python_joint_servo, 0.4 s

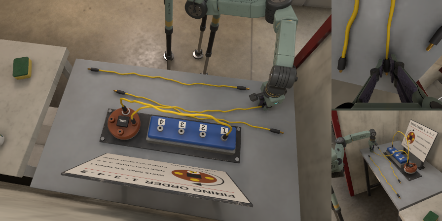R joints -63 109 85 82 80 101 62, 751 230 21, -2 15 -99, -99 -15 -1, 15. Torso joints 530. Base. Camera 1116 -191 922, -38 0 -93, 6 100 -2
arm.servo_j([-1.101, 1.904, 1.489, 1.430, 1.391, 1.763, 1.083])
arm.gripper.move(0.015)
torso.move(0.530)
base.move(0.000, 0.000, 0.000)

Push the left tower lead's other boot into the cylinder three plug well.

arm.servo_j([-1.089, 1.935, 1.469, 1.395, 1.370, 1.794, 1.098])
arm.gripper.move(0.000)
